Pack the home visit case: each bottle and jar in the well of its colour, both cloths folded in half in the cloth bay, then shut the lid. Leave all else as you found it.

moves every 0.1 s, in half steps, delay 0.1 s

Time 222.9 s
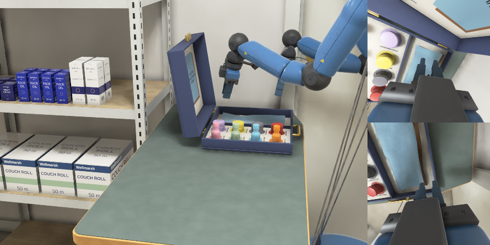C519 R598635720480598500523505597020e684603708 L541629696483593532498467594020e611595631

R503484544504502511500 L486468444523482503500
R503484544507502513500 L486468444521482504500
R503482544507502513500 L486468446521484504500
R503484544506502511500 L486468446521484502500
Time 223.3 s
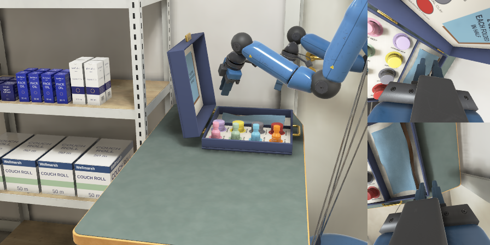C519 R599632730471596504524503597020e687602704 L538621684476586545486451586020e616599621

R503486542506502511500 L487468450519484502500
R504486538506502509500 L488472453519486502500
R503488532506502507500 L489476459517488503500
R502490526504502507500 L491480467513490503500
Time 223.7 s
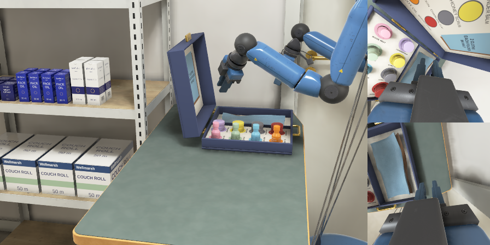C519 R600629739464593509526501597020e688602701 L535615673469578554478439576020e621601615

R502492518503500505500 L495488478508492500500
R500494510 L497492486504496501500
R499498506500500502500 L497496495502498502500
hold
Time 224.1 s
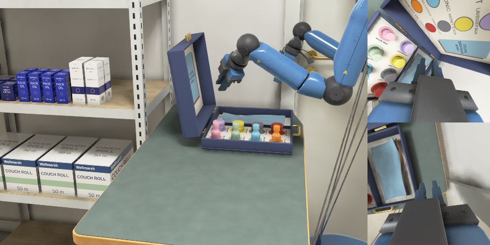C519 R600627742461592510526500597020e688601699 L534612668466574557475434571020e623602612

L500500500
hold
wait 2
R501500504 B500502500
R502500508 B500504500
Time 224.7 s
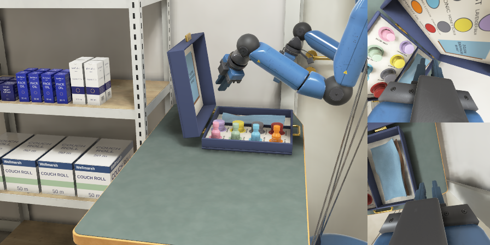C519 R600627742461591510526500597020e688601699 L534612668465574557475434571020e623602612

R502498510 B500505500
R502498510 B500506500
R503500512 B500507500
R503500516 B500509500
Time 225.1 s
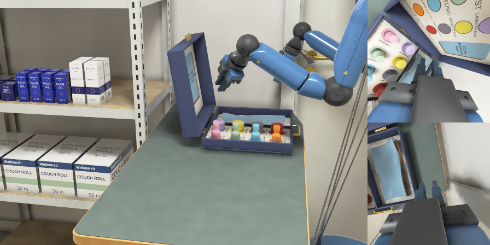C519 R600627742461591510526500597020e686602696 L533612666465574557475434571020e622602610

R504500520 B500510500
R505500522 B500511500
R505498522 B500511500
R505498523 B500512500
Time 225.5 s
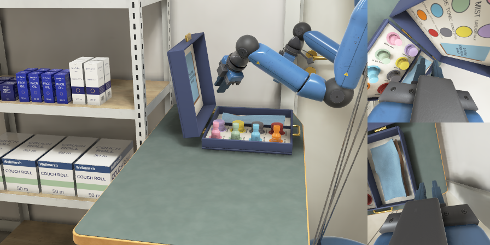C519 R600627743461591510526500597020e683602692 L532612661465574557475434571020e621602606

R505500525 B500513500
R506500527 B500515499
R506500529 B500515499
R506498529 B500515500
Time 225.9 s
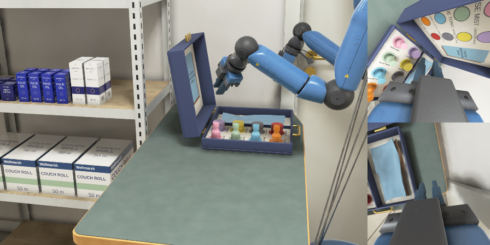C519 R600627743461591510526500597020e678603686 L531612656465574557475434571020e620602600

R506498529 B500516500
R507500531 B500516500
R507500533 B499516500
R507500533 B499516500
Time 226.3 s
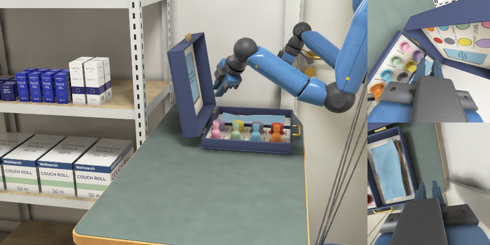C519 R600627743461591510526500597020e672603681 L529612649465574557475434571020e618602593

R509500531 B500516500
R506498529 B500516500
R504500530 B500516500
R507500531 B500516500
